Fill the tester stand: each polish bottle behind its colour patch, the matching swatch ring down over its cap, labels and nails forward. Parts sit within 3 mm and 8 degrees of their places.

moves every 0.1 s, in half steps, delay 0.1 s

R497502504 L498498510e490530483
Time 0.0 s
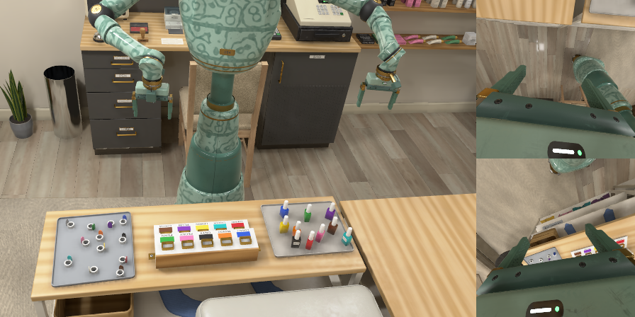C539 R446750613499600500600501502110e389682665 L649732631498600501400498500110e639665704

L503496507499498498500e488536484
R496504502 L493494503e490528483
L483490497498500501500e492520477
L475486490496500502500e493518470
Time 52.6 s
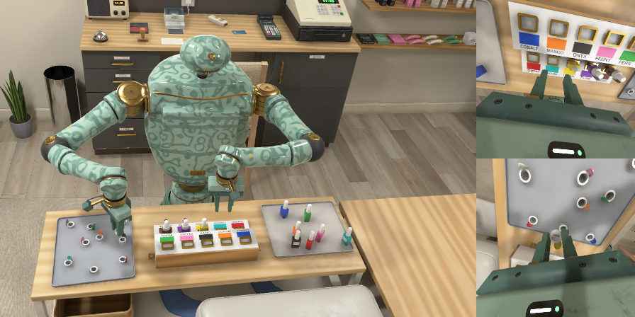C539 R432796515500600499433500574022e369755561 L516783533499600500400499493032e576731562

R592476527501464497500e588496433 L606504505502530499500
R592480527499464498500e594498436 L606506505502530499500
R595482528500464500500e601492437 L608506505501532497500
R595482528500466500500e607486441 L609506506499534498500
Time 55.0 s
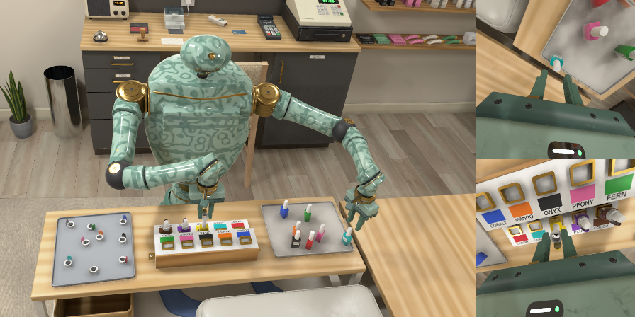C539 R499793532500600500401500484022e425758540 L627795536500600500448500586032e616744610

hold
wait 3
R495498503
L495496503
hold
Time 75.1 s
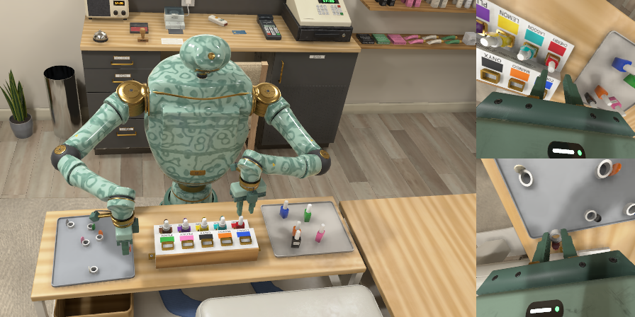C539 R439803502500600499475501597022e380756553 L533789539500600500592500539032e589755574

R566454529500462500500 L566486529500462500500e569494567
R572462531502462499500 L569494530500462500500e566502575
R574470531502462499500 L571500529502462499500e561500578
R577474532500462500500 L570500527502462499500
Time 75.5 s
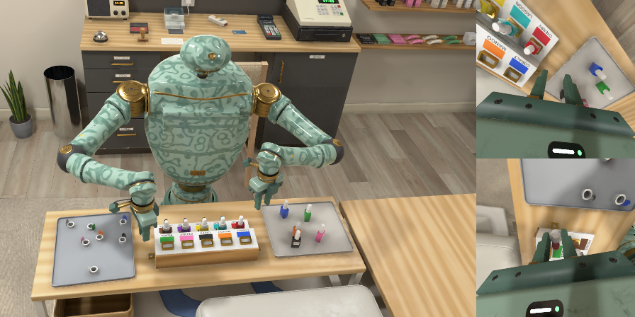C539 R454793508500600500448500585022e386751547 L548786544500600499577501564032e601750583

R578480534500462500500 L570500527502462499500
R580482533500462500500e597494466 L571500529500462500500
R580484533501462497500 L571500529500462500500
R580486533501460497500 L568500528501462497500
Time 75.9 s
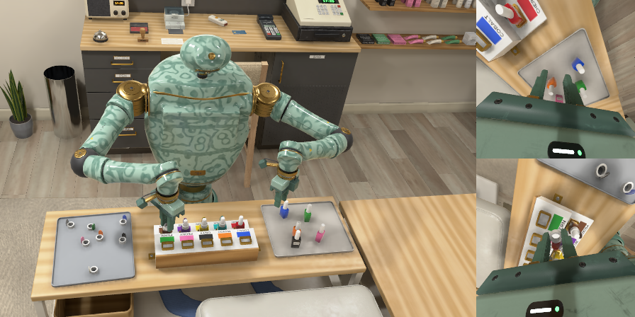C539 R472788515500600500426500567022e399749541 L565787550499600500556501583032e611747598

R578486534500462500500 L568500528501462497500
R578488534500462500500 L568500528500462500500
R580486533499462498500 L570502527500462500500
R580486535499462498500e614496498 L570506527500462500500
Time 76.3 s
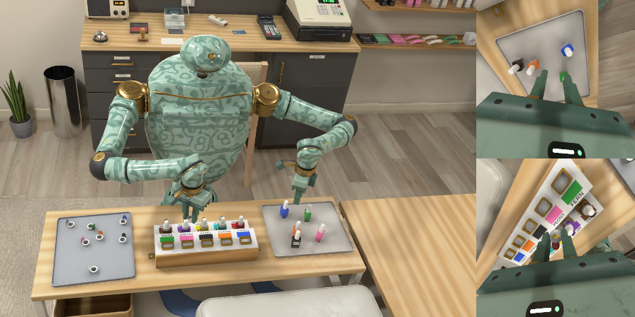C539 R490784522500600500410499543022e414747538 L581787556500600500530500595032e618743614

R578486534499462498500e614498504 L563516526500464500500
R578488534499462498500e615496510 L552532522500464500500
R578490534499462498500e616496516 L535536514502464499500
R578494534499462498500e617500525 L514528507501468497500
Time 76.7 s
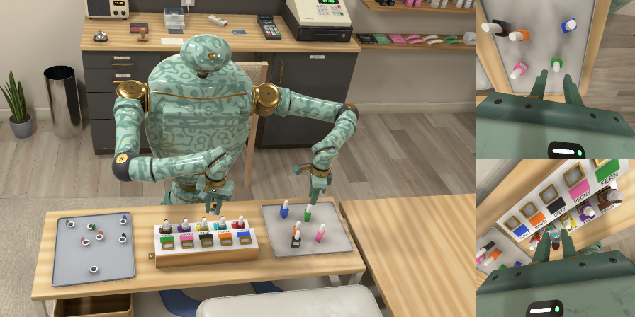C539 R507781529500600500401500516022e431746537 L594792560499600500503500600032e620738627

R578504534499462498500e616504532 L499518503499478498500
R578514534499462498500e613500538 L494506501500490500500
R567530530499462498500e599514542
R546548523499464498500e579532542
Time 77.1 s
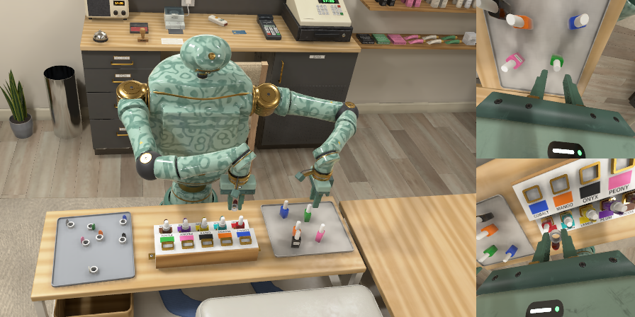C539 R525783535499600501401499487022e449747541 L595795561500600500489500599032e620738629

R525552515499466498500e556530535 L494500501
R508540507498468496500e540516525
R497522504498478496500e531510519
R494508501499490498500
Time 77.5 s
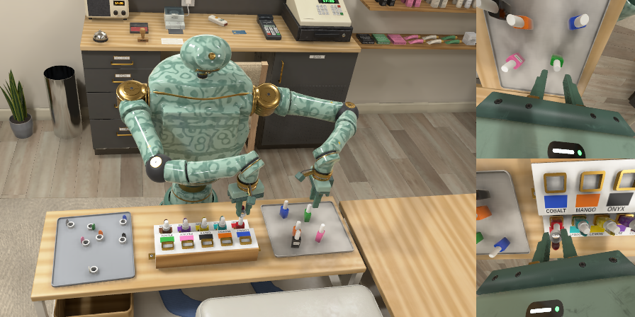C539 R531792538500600500407500463022e456752546 L595795561500600500489500599032e620738629

hold
hold
R495500504
hold
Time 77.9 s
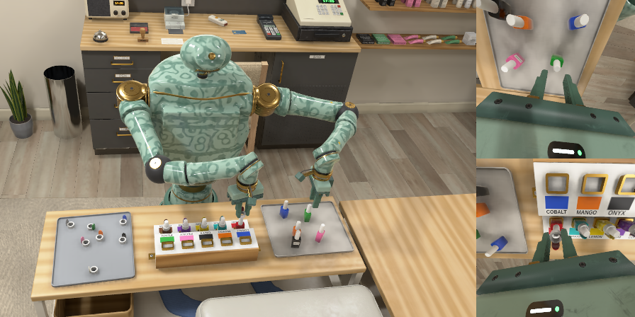C539 R531792537500600500408500460022e455753546 L595795561500600500489500599032e620738629

hold
hold
hold
R495498503
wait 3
R495502504 L485506500
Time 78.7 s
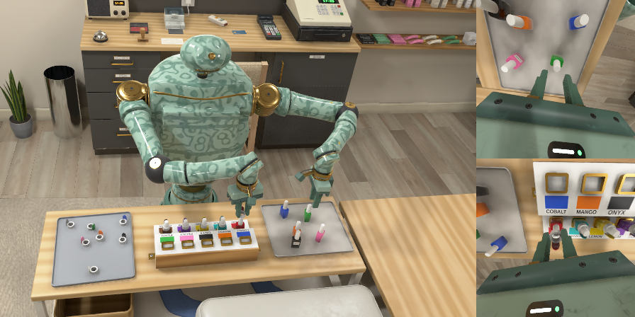C539 R530792538500600500408500460022e455753546 L595795561500600500489500599032e620738629

R494508505498498501500 L476514500
R494518505 L480526500
R495524503 L490534502
R495536503 L496530502
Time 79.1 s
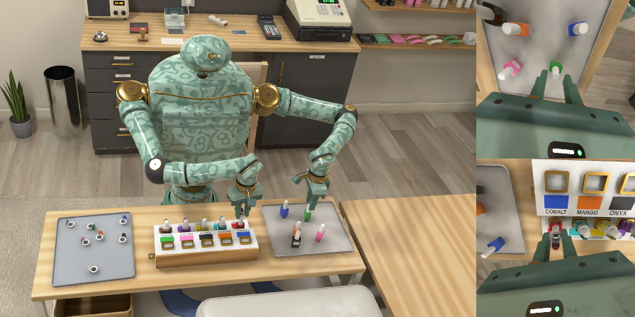C539 R530795538500600500409500460022e455754546 L593799561500600500489500599032e620740628

R495542503 L496518502
R495532503
R497518504 L496502502
R497508504
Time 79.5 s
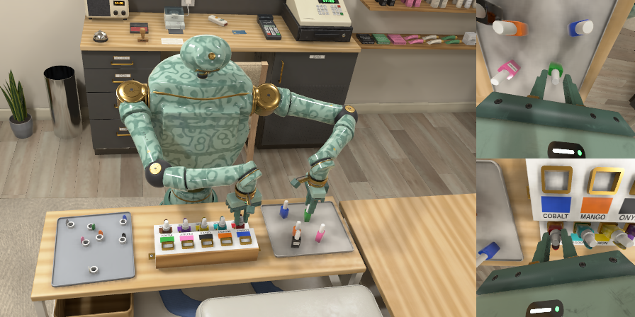C539 R530802538500600500409500460022e455760548 L593803561500600500489500599032e620741628

hold
hold
R495498503499500498512 L494498501500500500468
hold
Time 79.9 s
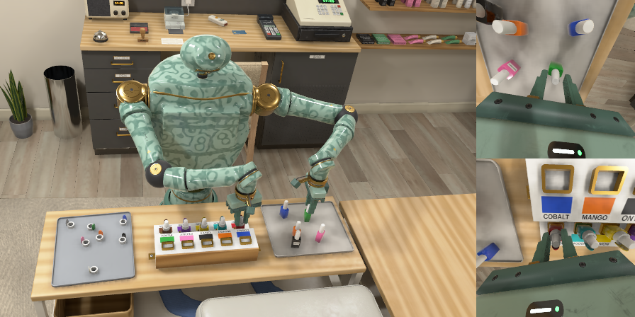C539 R530803538500600500409500460022e455760548 L593803561500600500489500599029e620741628

hold
hold
R495496503 L496496500500498500500
R495474503500502500500 L494476501500494500500
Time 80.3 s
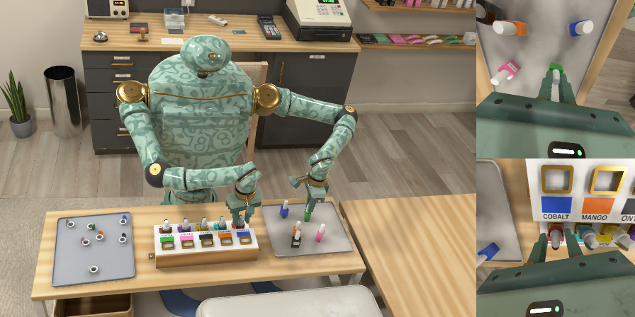C539 R530803538500600499409500460034e455760548 L593803561500600500489500599014e620741628

R493450503500508500500 L486452498499488498500
R485430505500520500500 L466432489500482500500
R470426501500530500500 L447424481500478500500
R445442499502536499500 L427432470500474500500
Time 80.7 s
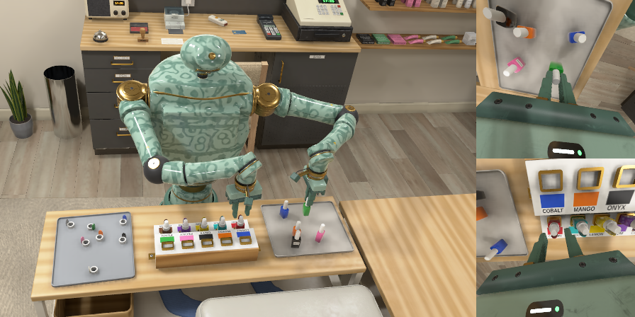C539 R529791538500600499405500469034e454754545 L589792559500600500479500598014e620740626

R422466499502538499500 L412448464501472502500
R411486498502538499500 L404460459503470501500
R409498498500538500500e447492485 L401470458502470499500
R408506501500538500500 L401480458500468500500
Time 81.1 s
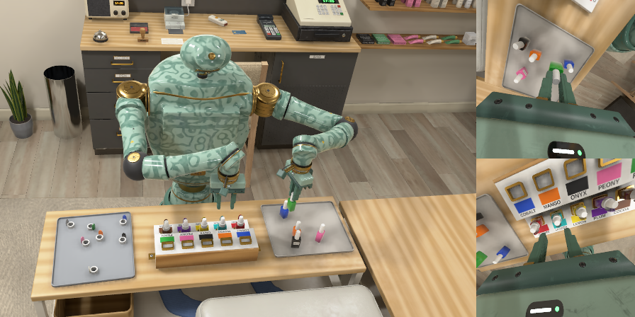C539 R513785537501600499400501496034e439745539 L571781551500600500459500591014e616741608

R407510499503538501500 L401484458498466501500
R407512499503538501500 L399488459499466503500
R407512499501538502500 L399490459499466503500
R409512498501538502500 L399492459498464501500
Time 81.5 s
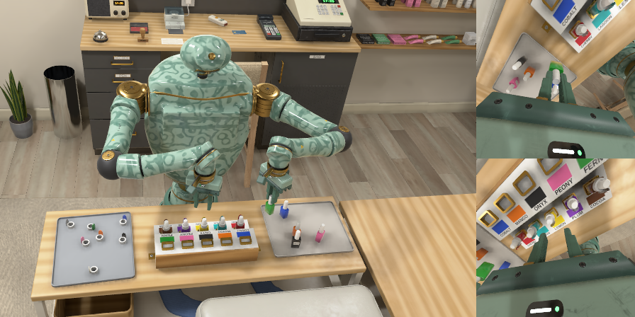C539 R494786537501600499403501524034e420745537 L551778542500600500438500578014e606738587

R409512498502538499500e446500508 L399492459498464501500
R407512499502538499500e444502513 L398492457499464503500
R407512499503538501500e445496515 L398492457499464503500e437498450
R407512499501538502500e448492516 L399492459498464501500e435498455
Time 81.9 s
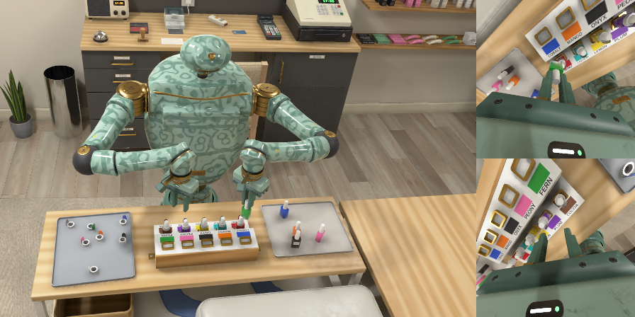C539 R475788537501600499413501550034e401745540 L530776533501600501419500559014e590733570

R407514499501538502500 L399492459499462503500e433496461
R407514499500538500500 L398492457499464503500e431494466
R409512498500538500500 L400492456498466501500e429496471
R409512498502538499500 L400494456498466501500
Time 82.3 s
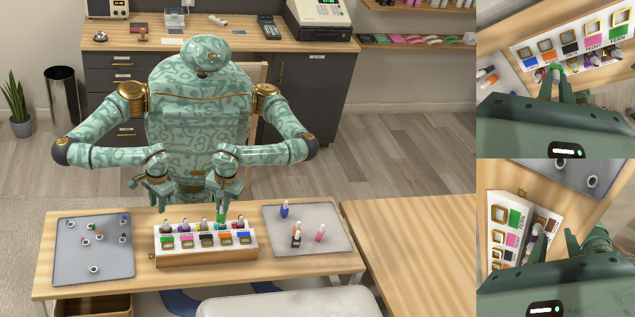C539 R456790536500600499431501572034e382744548 L509775524501600501406501535014e571729559

R409512498502536499500 L403494457497466504500
R409512498500536500500 L401494458497466504500
R409512498500538500500 L400496456498468501500
R410512500502538499500 L400508456498470501500
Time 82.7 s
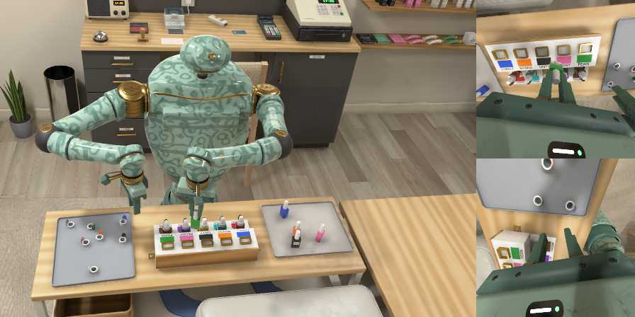C539 R438792535500600499453501588034e366743561 L488773515501600501401501510014e548725554

R410514500502538499500 L407522457497472504500
R411516499500538500500 L430538469497474504500
R411520499500536500500 L453550480498476501500
R413526499500536500500 L474544488498480501500
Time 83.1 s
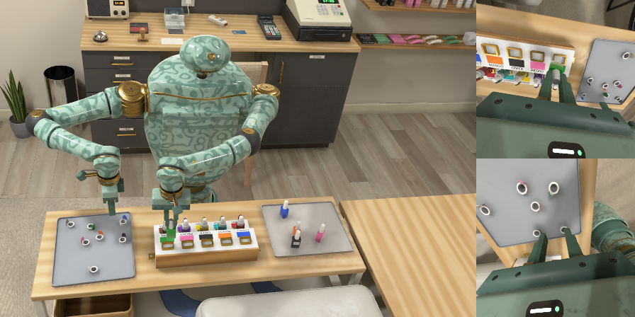C539 R419794535500600500480501598034e355740576 L471778507501600500400501490014e523727556

R418536499500538500500 L490530493498486501500
R436550499500536500500 L498516496499492503500
R454558501500536500500
R472548502500534500500
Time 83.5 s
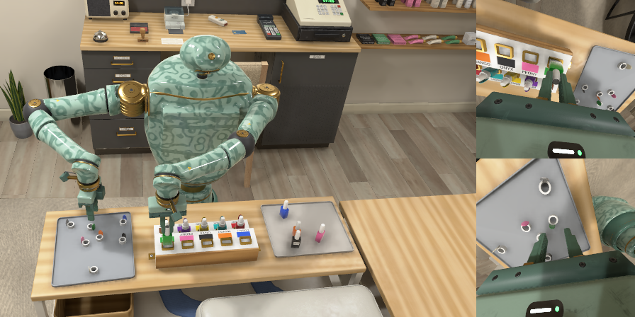C539 R404803535500600500507500600034e349738587 L470783506500600499402500481014e518730557

R487530501500528500500 L496502502502500499500
R496516502
R497508504500504500500
hold
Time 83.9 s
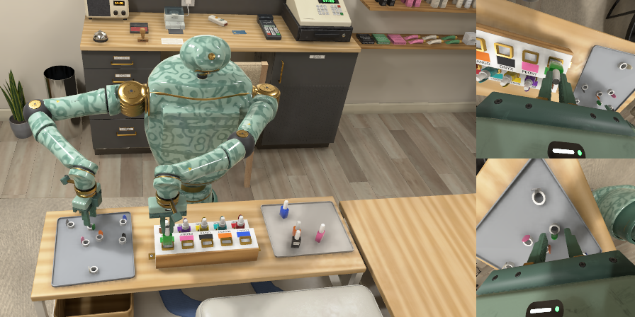C539 R402808534500600500523500597034e349739588 L470783506500600500402500481014e518730557

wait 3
R496504502
R496506502 L496502497
hold
R496506502
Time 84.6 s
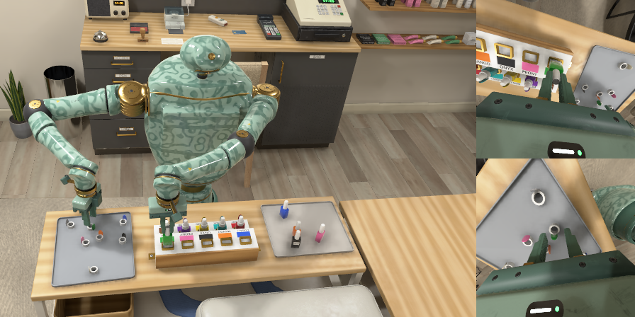C539 R402808535500600500523500597034e349739588 L470784506500600500402500481014e518731558

hold
hold
R494510501 L498506501
R491518500 L498510501
R493530499 L496514502500498500500
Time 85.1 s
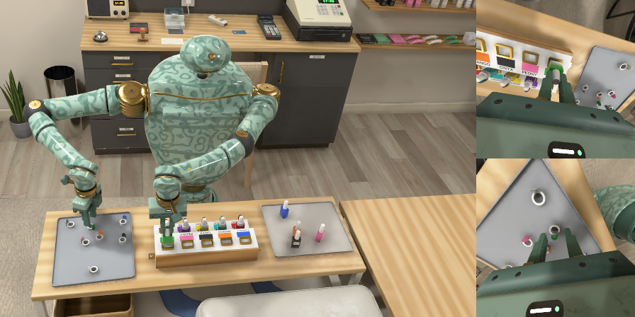C539 R402809534500600500523500597034e349739588 L470784506500600500402500481014e518731558

R496538500 L496516502
R496534502 L496516500
R496520502 L497516499
R498510501 L497512499
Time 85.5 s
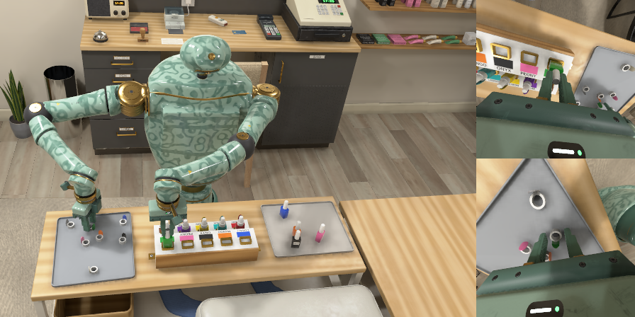C539 R401815534500600500523500597034e349741587 L470787507500600501402500480014e519733557

L497508499
hold
hold
hold
R496504502500500500466 L497504499499500498518
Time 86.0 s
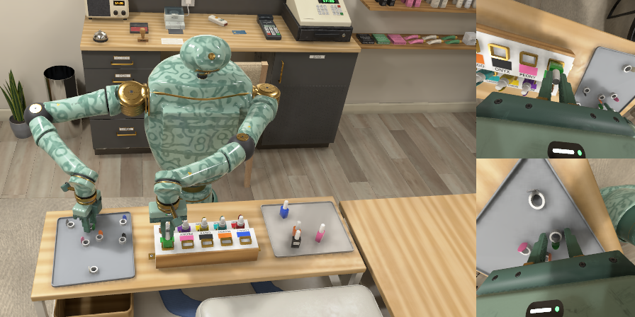C539 R401815534500600500523500597034e350741587 L470788507500600500402500480014e519733557

hold
hold
R497506504501500497500
R497494504501494497500 L496486500
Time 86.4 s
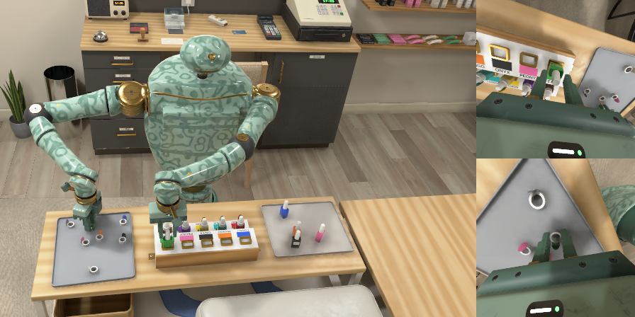C539 R401816534500600500523500597022e350741587 L470789506500600500402500480032e519733557

R501476502500484500500 L496460500
R507464497500474500500 L511438504500496500500
R516462492500468500500 L536426510500494500500
R527464492500466500500 L565440516500492500500
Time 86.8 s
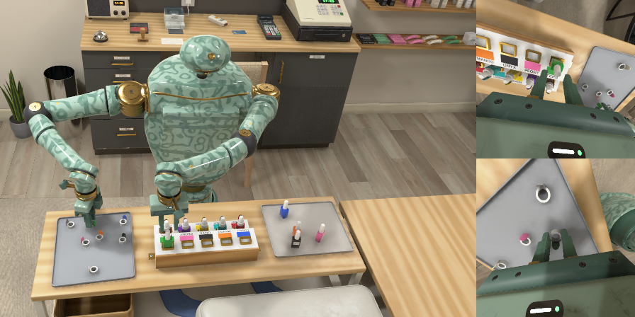C539 R403809533500600500509500600022e349740587 L472779507500600500402500478032e520729557

R534468488500466500500 L589468525500490500500
R537474485500466500500 L604494529502486499500
R537478485500466500500 L607508530502484499500
R539480484500464500500 L607514530502482499500
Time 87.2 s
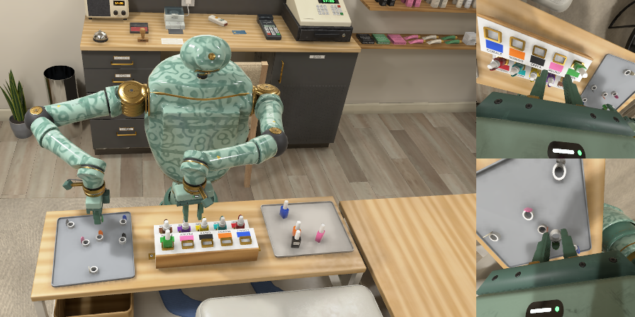C539 R411802530500600499483500599022e352741581 L492773511500600499405500470032e544723554

R539482484500464500500 L607516531502482499500
R541482483500464500500 L607516531502480499500
R542482485500464500500 L607516531502478499500
R542482485500464500500 L607516530502478499500
